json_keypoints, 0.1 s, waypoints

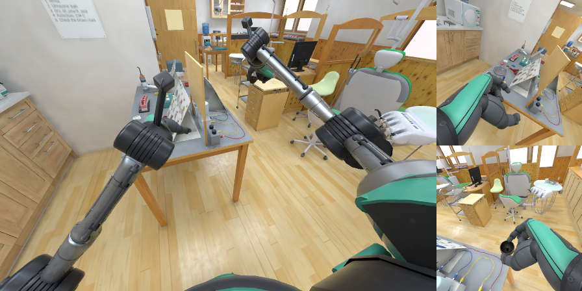R 658 -399 423, 67 0 -74, 1 -100 1, 17, tips 14 25 124, 15 69 125, 7 45 63, -10 42 56, -22 41 51. L 467 -42 370, 55 -62 -56, -75 -66 0, 34, tips 15 -13 124, 15 -80 126, 6 -43 74, -10 -40 66, -22 -39 59. Base. Head -20 40. Camera 86 -28 610, 71 -26 -65, -34 -94 1
{"right": {"points": [577.0, -398.7, 512.4, 657.5, -380.8, 423.2, 657.7, -417.5, 423.6], "thumb": [14.4, 25.0, 124.3], "index": [14.9, 68.8, 124.9], "middle": [6.7, 44.6, 63.1], "ring": [-10.1, 42.4, 56.1], "little": [-21.8, 41.4, 51.3]}, "left": {"points": [401.3, 32.0, 437.6, 446.9, -59.8, 369.8, 487.1, -24.2, 370.0], "thumb": [14.8, -13.1, 124.2], "index": [15.3, -80.3, 125.7], "middle": [5.7, -43.2, 74.0], "ring": [-10.0, -40.2, 66.1], "little": [-21.5, -39.1, 59.1]}, "base": [0.0, 0.0, 0.000], "head": [-0.349, 0.699]}

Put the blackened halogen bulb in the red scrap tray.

{"right": {"points": [577.0, -400.7, 511.4, 657.6, -389.0, 422.6, 658.0, -410.7, 422.7], "thumb": [15.7, 36.9, 121.5], "index": [16.4, 58.0, 122.5], "middle": [6.7, 44.6, 63.0], "ring": [-9.7, 41.3, 56.8], "little": [-21.1, 40.6, 52.0]}, "left": {"points": [401.4, 31.3, 437.6, 447.2, -60.4, 369.7, 487.2, -25.0, 369.9], "thumb": [14.9, -13.7, 125.0], "index": [14.4, -80.5, 125.6], "middle": [5.7, -43.1, 74.0], "ring": [-10.0, -40.2, 66.2], "little": [-21.3, -39.1, 58.9]}, "base": [-2.5, -24.1, 0.019]}
